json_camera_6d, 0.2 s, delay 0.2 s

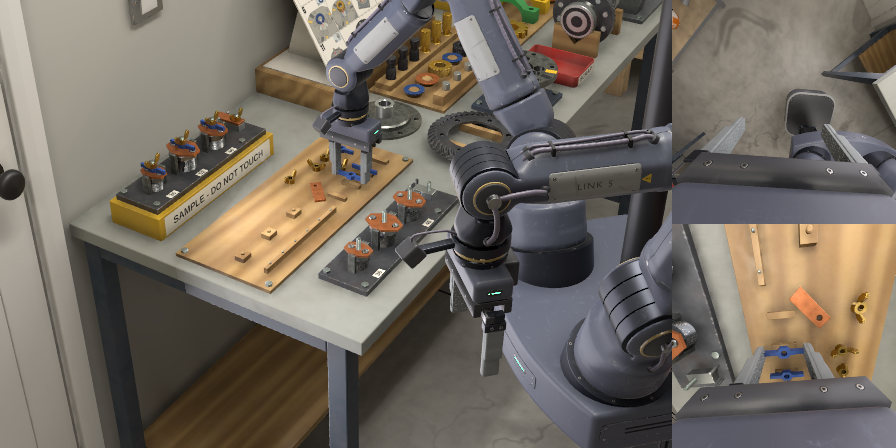R 29 -101 2168, 2 82 58, -84 -30 45, 55. L 168 133 1368, 2 82 58, -21 -56 80, 110. Base. Camera 1210, -1 -82 -58
{"right": {"position": [0.029, -0.101, 2.168], "rotation": [-0.542, 0.491, -0.682, -0.840, -0.301, 0.451], "gripper": 0.055}, "left": {"position": [0.168, 0.133, 1.368], "rotation": [-0.977, 0.138, -0.166, -0.215, -0.561, 0.800], "gripper": 0.110}, "base": [0.000, 0.000, 0.000]}

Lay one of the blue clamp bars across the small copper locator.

{"right": {"position": [0.030, -0.119, 2.093], "rotation": [-0.542, 0.490, -0.683, -0.840, -0.303, 0.450], "gripper": 0.045}, "left": {"position": [0.169, 0.134, 1.368], "rotation": [-0.977, 0.137, -0.166, -0.215, -0.561, 0.799], "gripper": 0.110}, "base": [0.000, 0.000, 0.000]}
